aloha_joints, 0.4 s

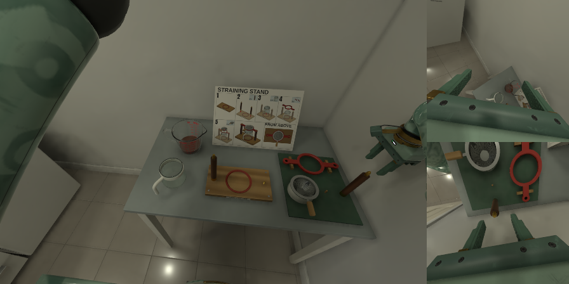R joints 46 36 -2 64 81 -137 125, 511 -503 216, 2 0 -100, 100 5 2, 55. L joints 122 -23 64 138 50 125 -108, 309 455 572, 68 28 -67, 64 -67 37, 110. Torso joints 407. Base. Head 6 47. Camera 123 8 684, 68 7 -73, 10 -100 0
[2.123, -0.394, 1.109, 2.406, 0.864, 2.175, -1.889, 1.00, 0.800, 0.622, -0.039, 1.120, 1.418, -2.393, 2.189, 0.50, 0.407, 0.000, 0.000, 0.000, 0.100, 0.820]

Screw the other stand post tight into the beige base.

[2.123, -0.393, 1.110, 2.406, 0.865, 2.175, -1.889, 1.00, 0.734, 0.612, -0.060, 1.059, 1.294, -2.188, 2.046, 0.50, 0.407, 0.000, 0.000, 0.000, 0.100, 0.820]
